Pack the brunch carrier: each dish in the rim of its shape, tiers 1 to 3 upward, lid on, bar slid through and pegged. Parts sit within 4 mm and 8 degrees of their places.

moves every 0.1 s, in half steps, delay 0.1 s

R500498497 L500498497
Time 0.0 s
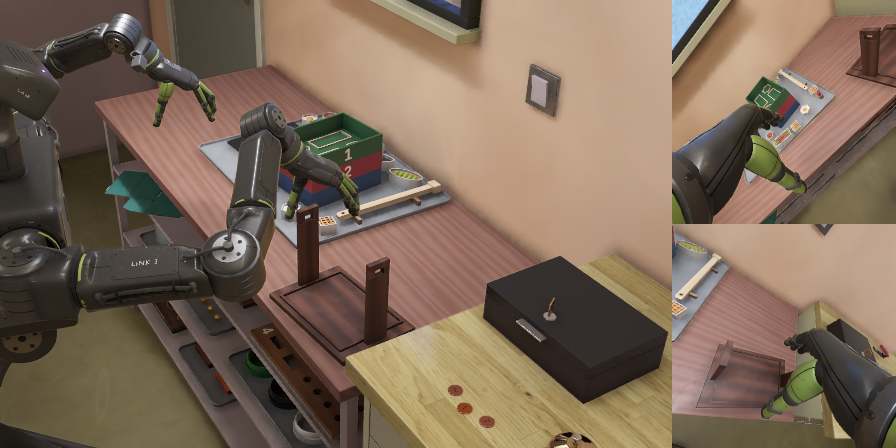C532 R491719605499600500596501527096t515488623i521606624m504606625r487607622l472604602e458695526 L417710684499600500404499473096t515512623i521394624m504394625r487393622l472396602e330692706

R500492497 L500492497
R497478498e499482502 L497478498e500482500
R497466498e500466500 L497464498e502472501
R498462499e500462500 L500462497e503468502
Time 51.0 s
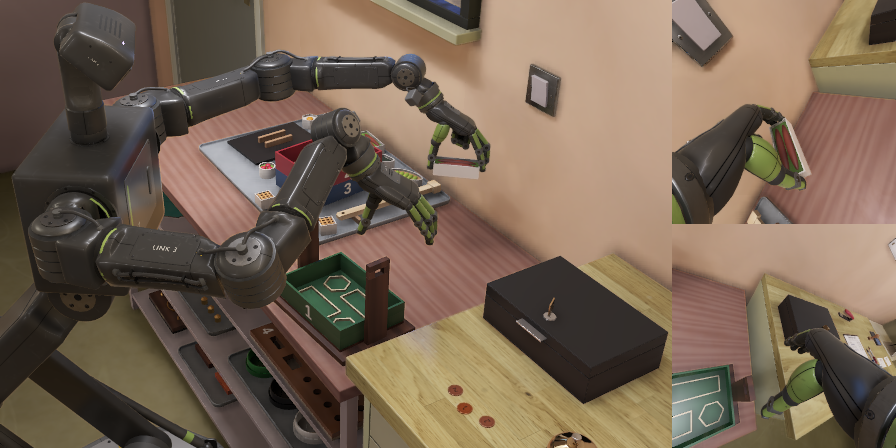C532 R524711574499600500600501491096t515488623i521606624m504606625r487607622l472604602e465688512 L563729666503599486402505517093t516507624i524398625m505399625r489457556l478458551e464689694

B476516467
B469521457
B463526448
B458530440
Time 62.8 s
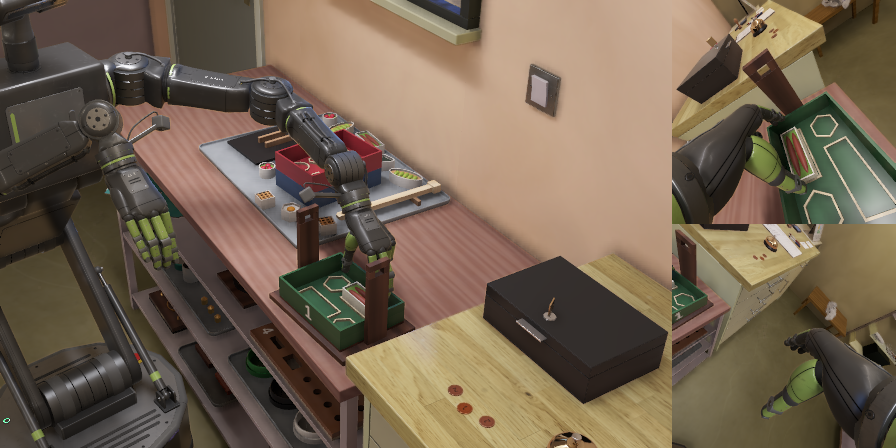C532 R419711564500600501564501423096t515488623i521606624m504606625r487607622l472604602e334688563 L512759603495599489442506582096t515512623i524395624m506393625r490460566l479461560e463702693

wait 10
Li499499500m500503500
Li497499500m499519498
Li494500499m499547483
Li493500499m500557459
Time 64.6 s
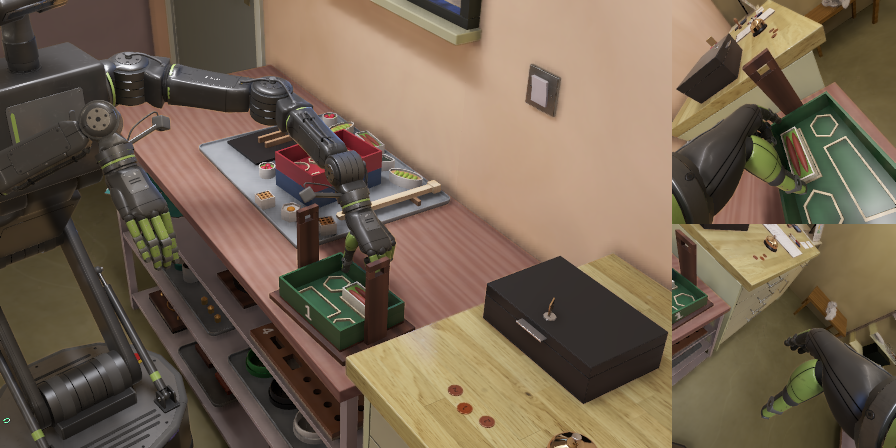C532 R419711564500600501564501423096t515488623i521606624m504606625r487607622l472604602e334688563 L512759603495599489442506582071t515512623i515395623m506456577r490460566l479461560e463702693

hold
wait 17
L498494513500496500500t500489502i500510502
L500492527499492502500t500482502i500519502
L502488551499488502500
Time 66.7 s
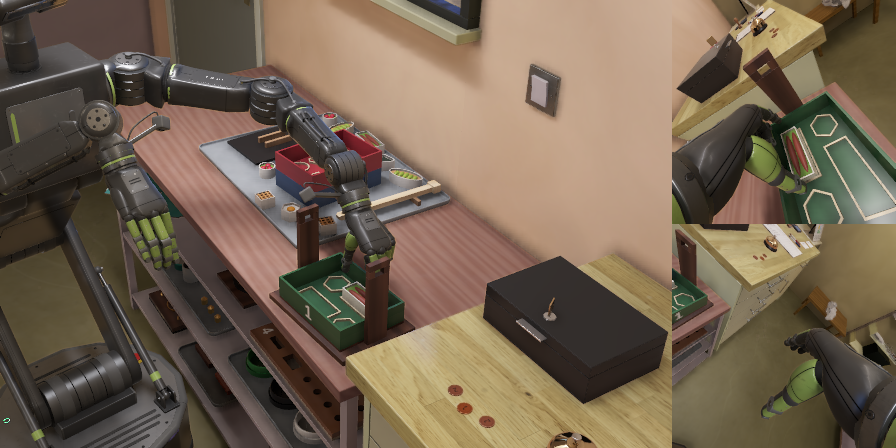C532 R419711564500600501564501423096t515488623i521606624m504606625r487607622l472604602e334688563 L512759604495599489441506581069t515510623i515396624m506456575r490460566l479461560e463702694

L504486572499482502500t500488500i500513500e504480570
L505484592499478502500t500489500i500505500
L505484602500476503500t500494500i500505500
L506486608500474503500t500495500i500504500
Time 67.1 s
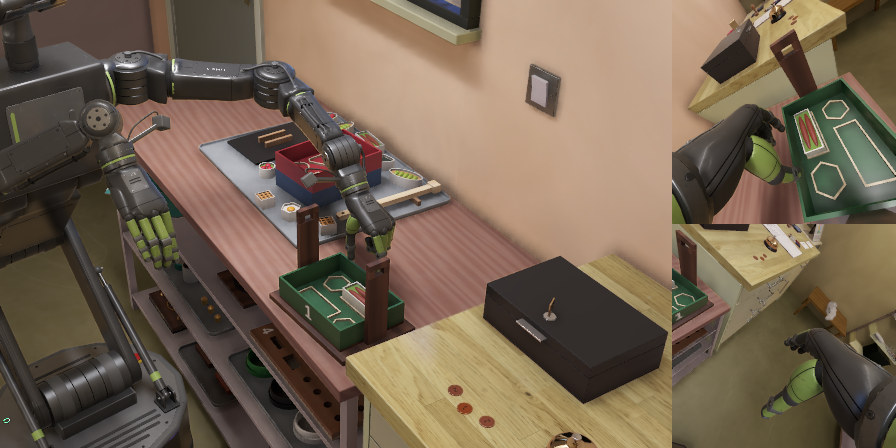C532 R419711564500600501564501423096t515488623i521606624m504606625r487607622l472604602e334687563 L514757619496599487431506573040t515492625i515416625m506456575r490460566l479461560e464698710

L507486606499474502500i500504500m500500499
L504486607499474502500t500493499i500508499m500500497r500500498l500499498
L504488607500472503500t500500499i500502500m500500499r501500500l500499500
L504488607500472503500t500494499i500507499m500500499r500500499l500500499
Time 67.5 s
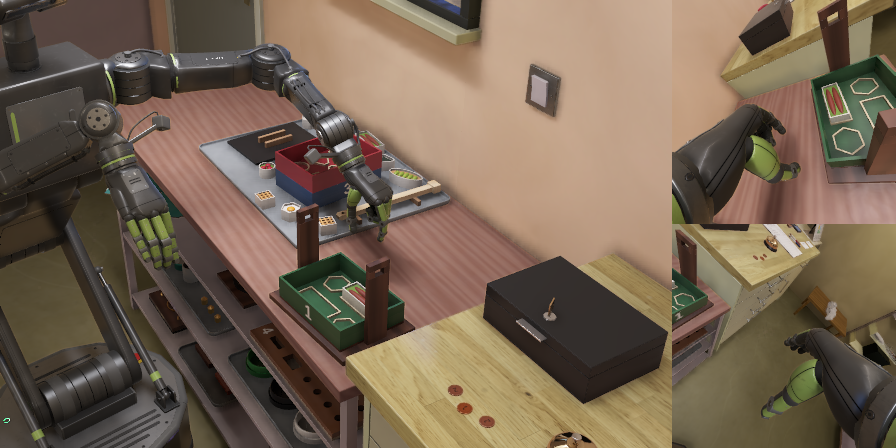C532 R419711564500600501564501423096t515488623i521606624m504606625r487607622l472604602e334687563 L515754643497599485418506557032t515486624i515421625m506456574r490460566l479461560e460696730

L501486607499474502500t500502500i500497500m500500502r500500501l500500501
L498486608499474502500m500500501
L498486608499474502500
L497486606498474503500
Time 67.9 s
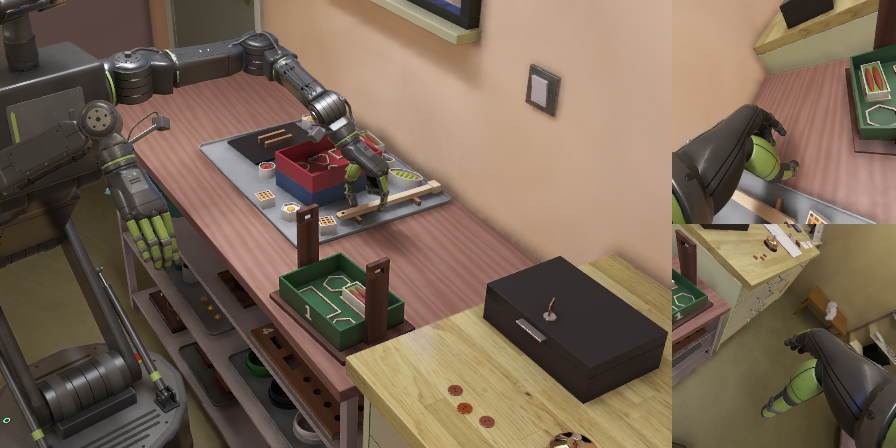C532 R419711564500600501564501423096t515488623i521606624m504606625r487607622l472604602e334688563 L516752667499599484408505539030t515484624i515422625m506456574r490460566l479461559e452695747

L497486606498472503500
L494486607499472502500e452500556
L491486607499472502500e448502554
L488488608499472502500e446500550
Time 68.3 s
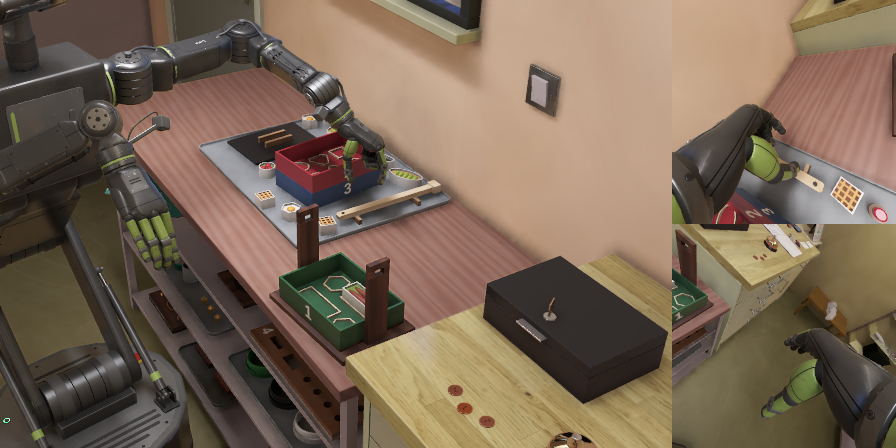C532 R419711564500600501564501423096t515488623i521606624m504606625r487607622l472604602e334688563 L516749690501598482402504518032t515486624i515421625m506456574r490460566l479461560e440694761

L487488607499472502500e445500544
L485492605499472502500
L482494606499472502500
L480494606499472502500
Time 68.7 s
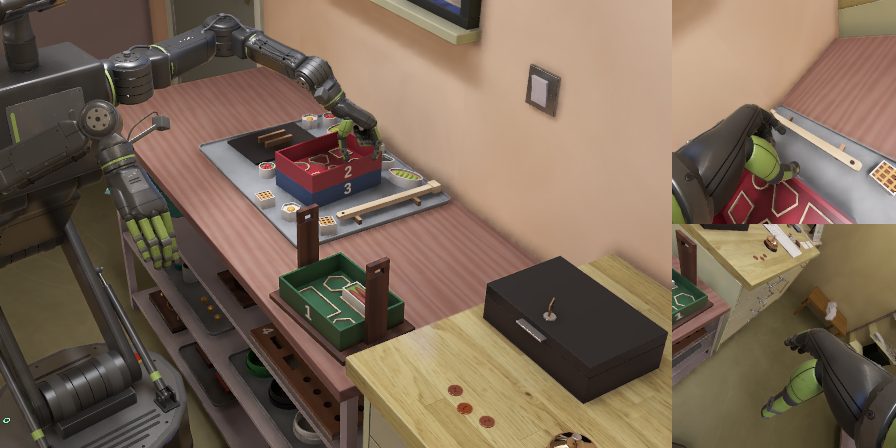C532 R419711564500600501564501423096t515488623i521606624m504606625r487607622l472604602e334688563 L513747714504598481400503496032t515486624i515421625m506456574r490460566l479461560e428694771

L478496605497472500500e439502532
L475498606498472499500e441502526
L473498604498472499500e441498524
L472498603497472500500e443502520
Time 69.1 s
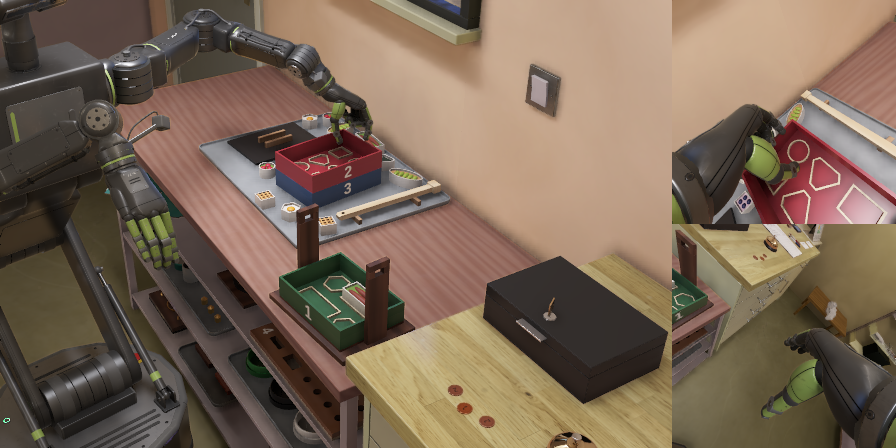C532 R419711564500600501564501423096t515488623i521606624m504606625r487607622l472604602e334688563 L509747738508598481403502475032t515486624i515421625m506456574r490460566l479461560e414693778

L470498602497472500500
L467504602499472502500
L466510601500472500500
L465516599498472499500e456508510
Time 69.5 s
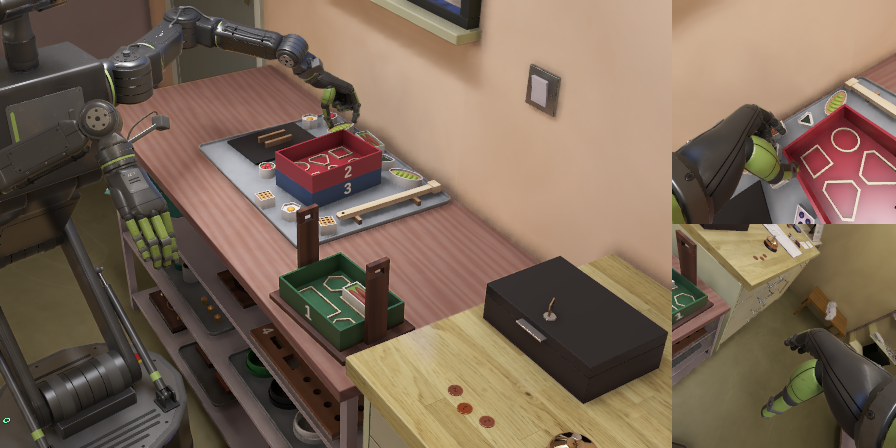C532 R419711564500600501564501423096t515488623i521606624m504606625r487607622l472604602e334688563 L502747761511597481411501454032t515486624i515421625m506456574r490460566l479461560e402693782

L464522597498472499500e460512508
L463526599498472499500e460514503
L461524598498472499500e463514503
L459524597497472500500e472512502
